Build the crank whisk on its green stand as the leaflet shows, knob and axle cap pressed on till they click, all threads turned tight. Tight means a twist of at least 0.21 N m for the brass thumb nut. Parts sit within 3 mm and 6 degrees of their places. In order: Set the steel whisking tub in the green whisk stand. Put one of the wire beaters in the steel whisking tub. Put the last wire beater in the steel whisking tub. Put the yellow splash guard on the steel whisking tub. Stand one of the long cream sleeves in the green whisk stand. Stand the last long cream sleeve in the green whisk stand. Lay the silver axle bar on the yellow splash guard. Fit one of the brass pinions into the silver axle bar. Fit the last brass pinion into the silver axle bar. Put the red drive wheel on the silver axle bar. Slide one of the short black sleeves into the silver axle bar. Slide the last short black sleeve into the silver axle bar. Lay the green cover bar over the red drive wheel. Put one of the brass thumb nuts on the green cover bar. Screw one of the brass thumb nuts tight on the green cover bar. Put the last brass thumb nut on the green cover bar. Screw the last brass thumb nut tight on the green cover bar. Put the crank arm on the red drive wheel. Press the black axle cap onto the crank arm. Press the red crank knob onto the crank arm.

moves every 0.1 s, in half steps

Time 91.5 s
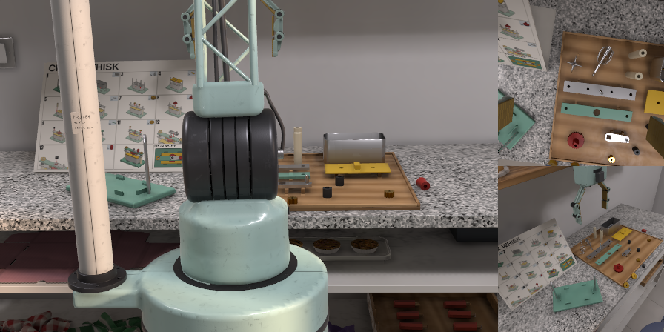C516 R490552662500600500600500492176e491415556

hold
R503500501
hold
R504500500 B500501501
R506500499 B500502502
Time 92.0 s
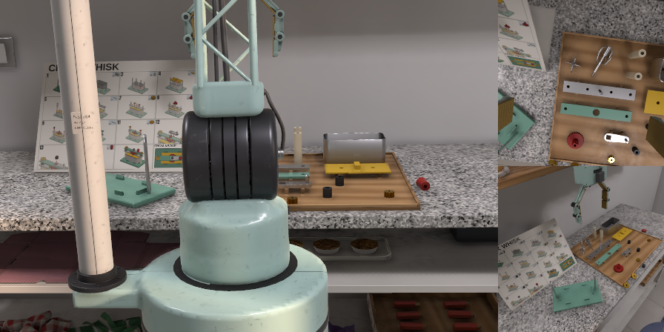C516 R490552662500600500600500493176e491415556

R509500500500502500500 B500503502
R512500500 B500503503
R513500499 B500503503
R515500499 B500504504
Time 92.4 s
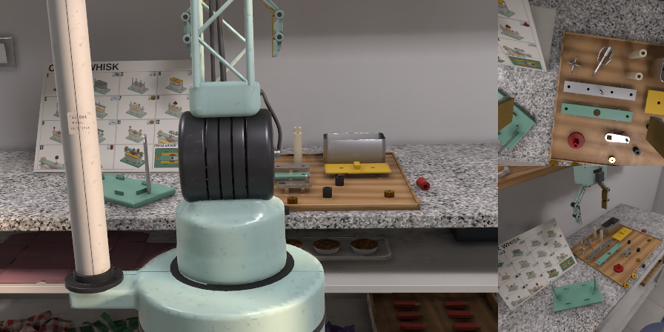C516 R490552662500600500600500492176e490415556

R518500499500502500500 B500505504
R521500500 B500505505
R524500498499502498500 B500505505
R524500498 B500506505
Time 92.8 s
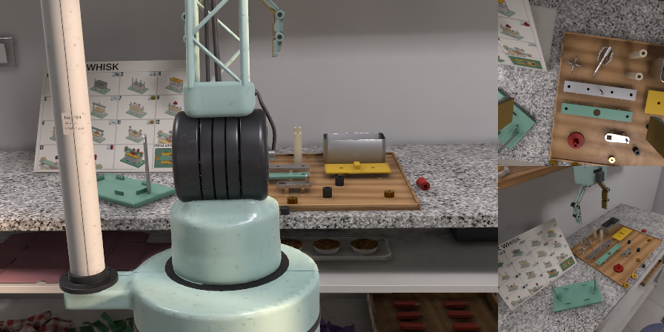C516 R490552662500600500600500493176e489415557

R525500500500504500500 B500507506
R529500498 B500507507
R533500498502502499500 B500507507
R533500498501502497500 B500508507
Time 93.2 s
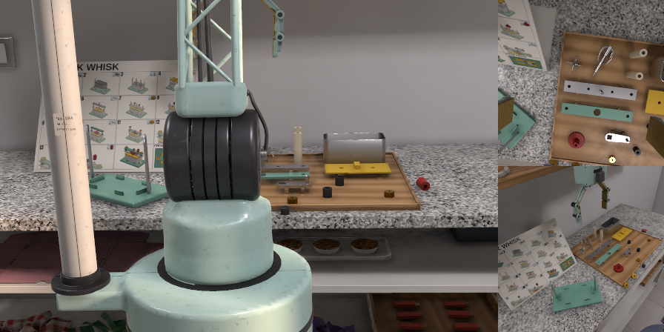C516 R490552662499600500600501493176e486415556

R535498497499504498500 B501509508
R536500499499504498500 B501510509
R539500497500504500500 B500510509
R541500496502504499500 B500510509
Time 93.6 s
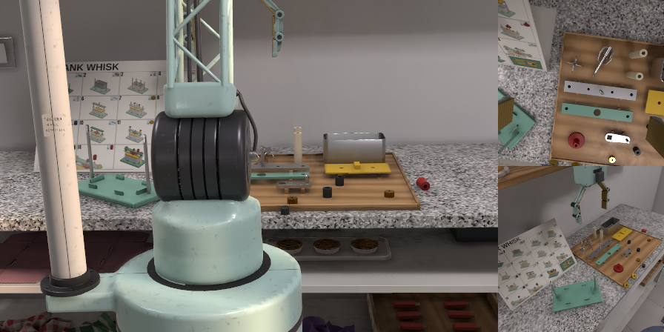C516 R490552662499600500600501492176e483415557

R544500497501504497500 B501510509
R544500497499504498500 B501511510
R545500496499504498500 B500512511
R547500495499504498500 B501512511
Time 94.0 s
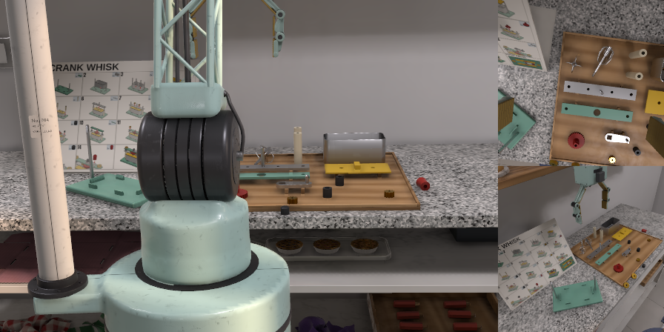C516 R490552662499600500600501492176e480415557

R548500496501504497500 B502512511
R553502496499506498500 B501513511
R552498492 B501514512
R554500495501504497500 B502514512
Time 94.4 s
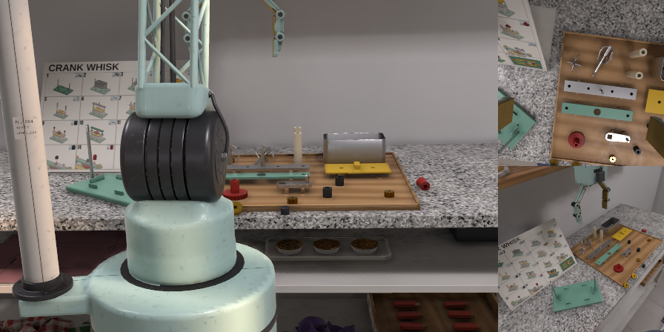C516 R490552662499600500600501492176e476415557

R553500493501506497500 B502514513
R557500492499506498500 B501514513
R558500493499506498500 B502514513
R560500492 B503515513
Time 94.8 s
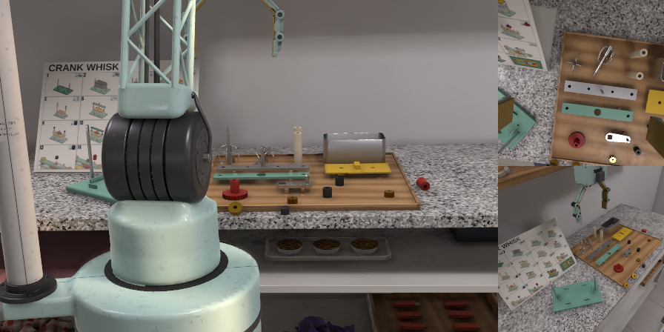C516 R490552662499600500600501492176e472415558

R561500491501504497500 B502516514
R560500490501506497500 B502516514
R561502491499506498500 B503515514
R563502490499506498500 B503516514
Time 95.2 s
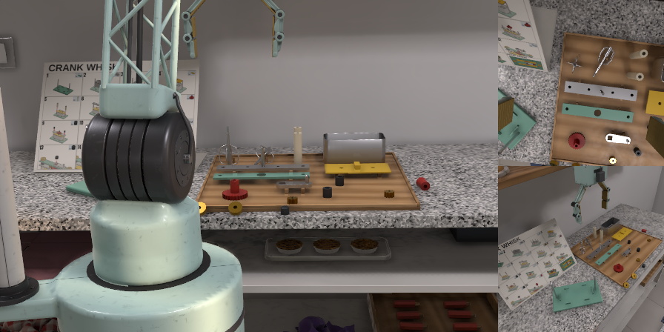C516 R490552662499600500600501493176e467415559

R564500488501506497500 B503516515
R564498488500506496500 B504516515
R568502490498506496500 B504517515
R567502489499506498500 B504517515
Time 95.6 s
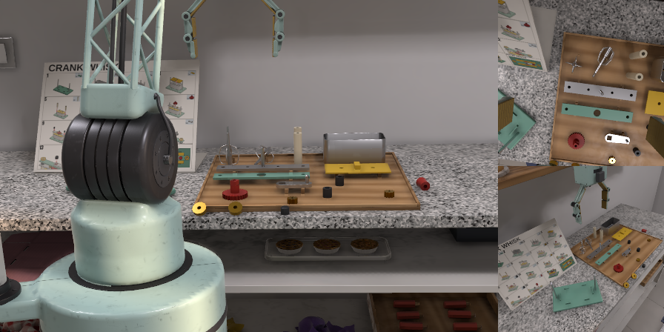C516 R490552662499600500600501493176e462416560

R566500487501506497500 B504517515
R568500488501506497500 B504517515
R567498486499506498500 B505517515
R568500488498508496500 B506517515
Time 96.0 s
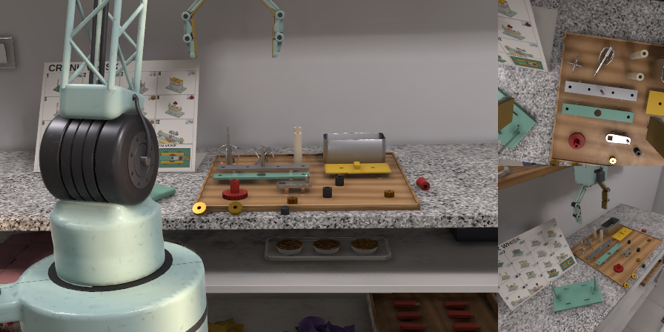C516 R490552662498600501600502493176e457416561

R569500485498508496500 B505517516
R568500483501506497500 B505517516
R568500483501506497500 B506517515
R567502486499506498500 B506517515
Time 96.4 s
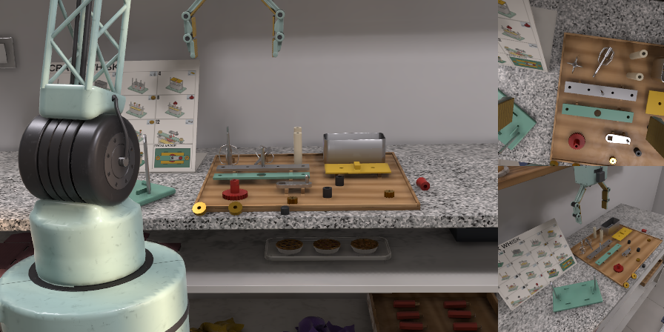C516 R490552662499600501600501492176e452417562

R568500483498506496500 B506517516
R568500483500506496500 B506516516
R567500484501506497500 B506516515
R568500483499506498500 B506516515
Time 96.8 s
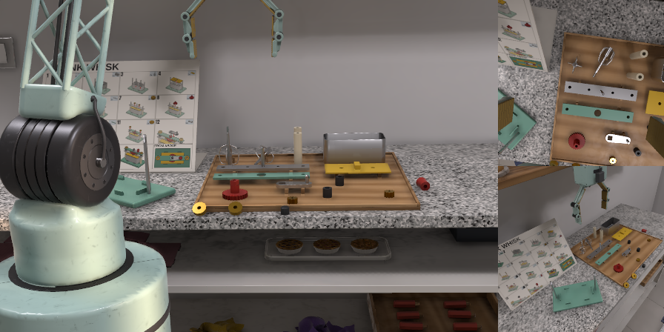C516 R490552662499600500600501493176e447418564

R568500483499506498500 B507517515
R566500482499506498500 B507516515
R566500482501506497500 B507516515
R567502481500506496500 B507516515
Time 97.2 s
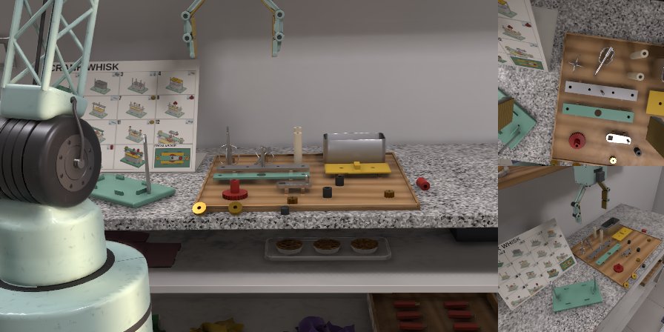C516 R490552662499600501600501493176e443419566

R565500481498506496500 B507516515
R563500481499506498500 B507515515
R563500481499506498500 B507514515
R563500481499506498500 B507514514
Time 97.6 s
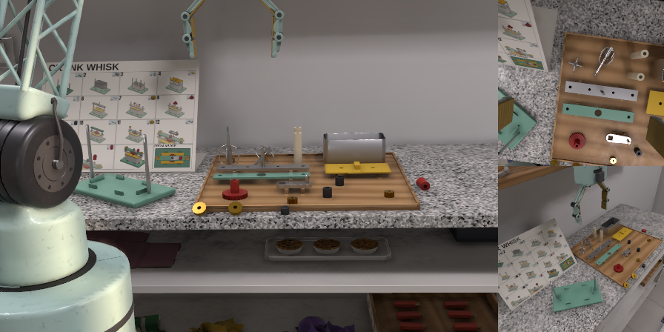C516 R490552662499600500600501493176e438420567

R561500482501506497500 B507514514
R560502481501506497500 B508514514
R557500480499506498500 B508514514
R558500482499506498500 B507514513
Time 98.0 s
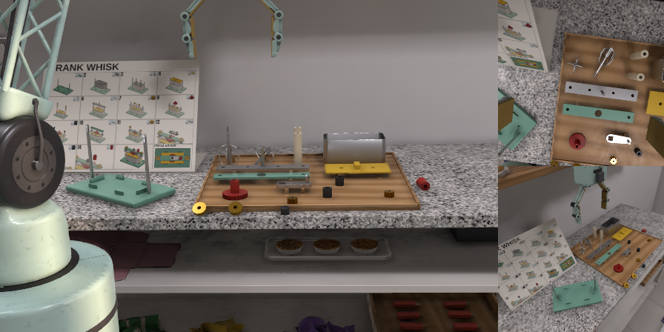C516 R489552662499600500600501493176e434421569

R558500482 B507513513
R554500482499504498500 B507512513
R552502483499506498500 B507512512
R552498483501506497500 B507511512
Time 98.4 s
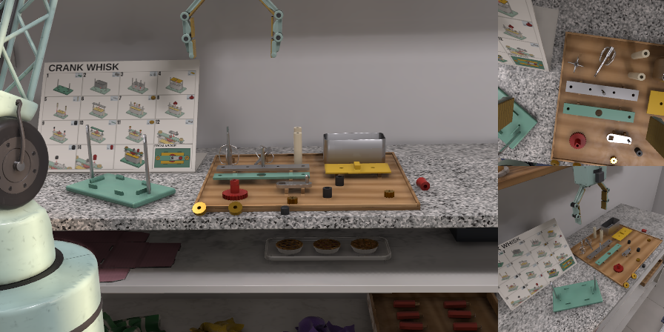C516 R489552662499600500600501493176e431422570

R552500483501504497500 B507511512
R549500482499504498500 B507511511
R548500483499506498500 B507510511
R546502484 B506510511
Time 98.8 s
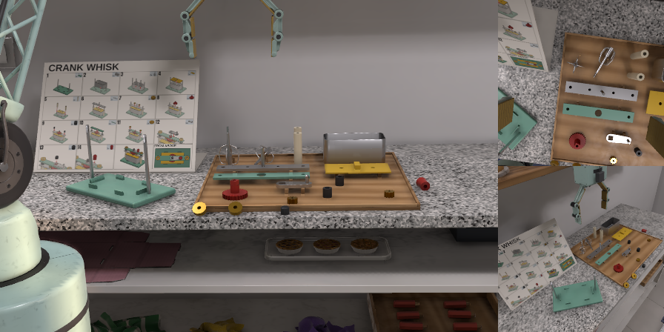C516 R489552662499600500600501492176e428423572

R543502483499504498500 B506510510
R541498484499504498500 B507509510
R541500487499504498500 B506508510
R540500485499504498500 B505508509
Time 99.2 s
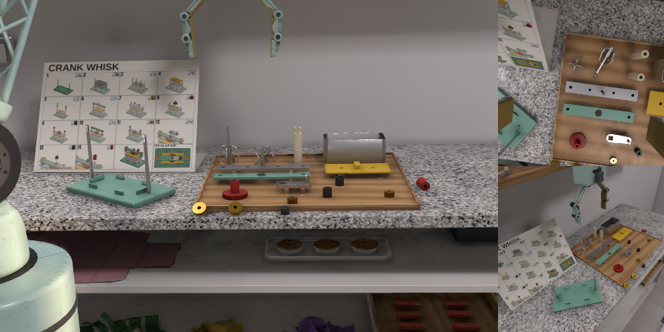C516 R489552662499600500600501493176e426424573

R538500486501504497500 B506508508
R534502488 B506507508
R532500487499502498500 B505507508
R532500487500504500500 B504507508
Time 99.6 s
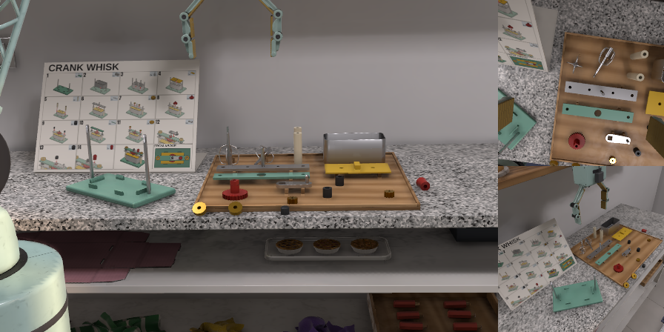C516 R489552662500600500600500493176e424425574

R528500489500504500500 B505506507
R526500490 B505505506
R526502493499502498500 B504505506
R526498488 B503505505
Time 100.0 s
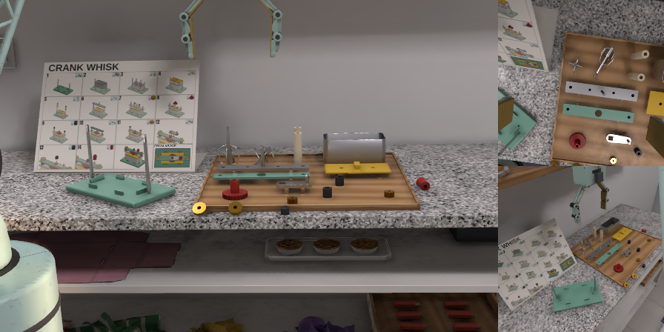C516 R489552662500600500600500493176e422426575

R521500493500502500500 B503504505
R518500490500502500500 B503504504
R515502494 B503504504
R514498492 B503503504
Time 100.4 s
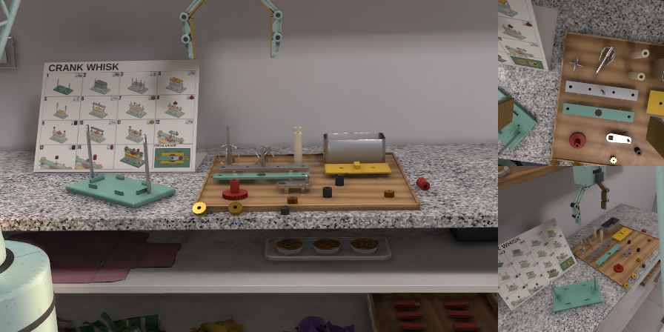C516 R489552662499600500600501493176e421427575

R512500498499502498500 B502502503
R511500494 B501502502
R507500496 B501501502
B501501502
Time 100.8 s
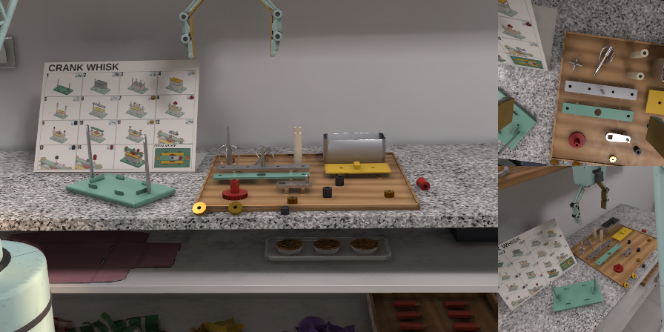C516 R489552662500600500600500493176e421427575

R503502501
hold
R503500501
hold
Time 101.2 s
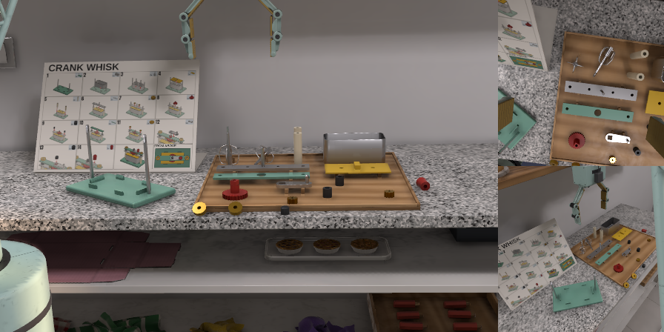C516 R489552662500600500600500493176e421427575

hold
hold
hold
R505516493500496500460
R516534487501492502460
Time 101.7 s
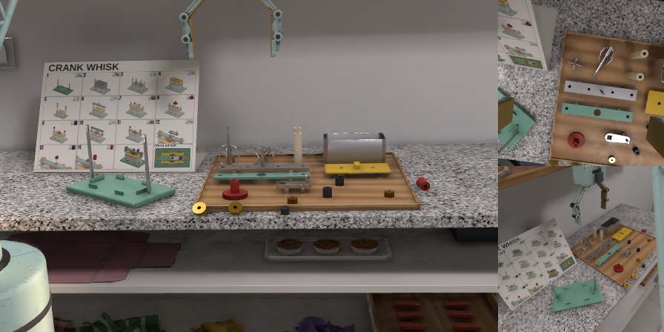C516 R489553662500600499600500494176e421427575

R538544486504480503460
R557542487505470502500
R567540489507466501460
R568540490507466501460
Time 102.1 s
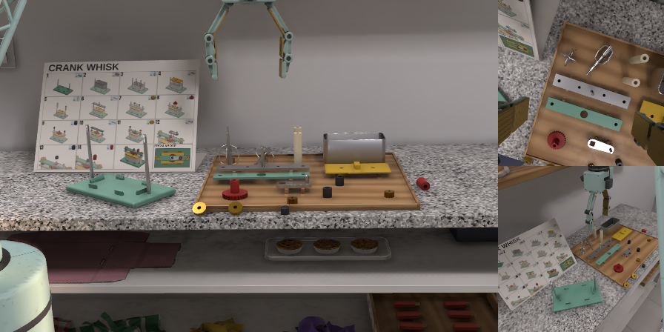C516 R500562659498600502599502514137e429431577

R566544491507466501460
R565544489507466501460
R565542489507466501468
R568540490507466501500
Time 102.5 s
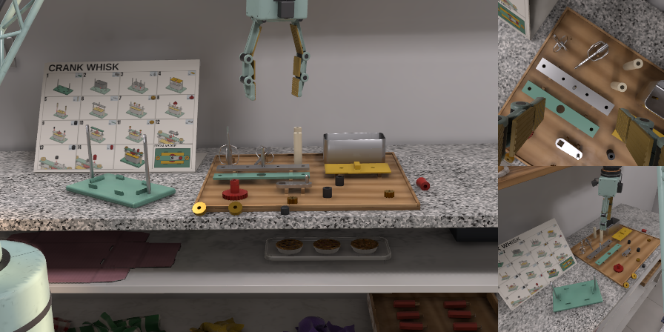C516 R514572657494600506592503540097e441437579

R568542490507466501500
R567542489507466501500
R566542491507466501500
R565540494506466499500
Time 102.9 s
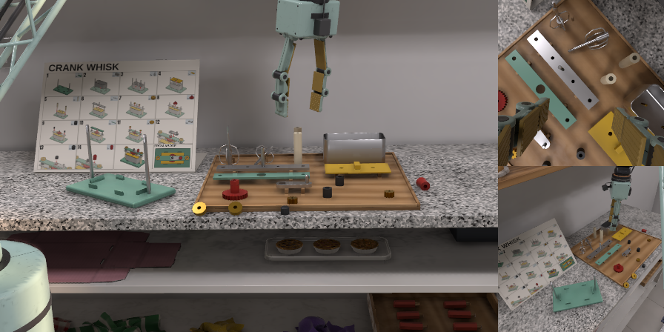C516 R529581655490599508578503563094e455446581

R566538500507466501500
R567536506505466502500
R569532514505466502500
R568528524505466502500
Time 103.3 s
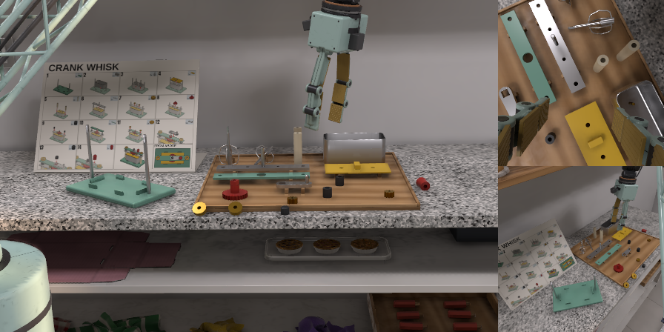C516 R543588656485598509558502582094e469458585

R570524532505466502500
R570522544504466503500
R564520549504468503500
R558516552505468504500
